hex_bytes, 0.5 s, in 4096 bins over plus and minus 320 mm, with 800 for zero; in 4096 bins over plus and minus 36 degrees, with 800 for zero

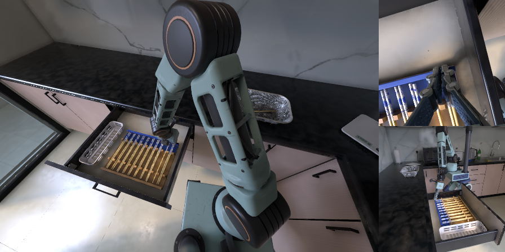R -93 668 367, 8 96 27, 96 0 -29, 2. Base. Camera 1349, 0 81 58, 100 0 0

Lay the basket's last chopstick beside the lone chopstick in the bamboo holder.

84080376C800800800F4D800800800
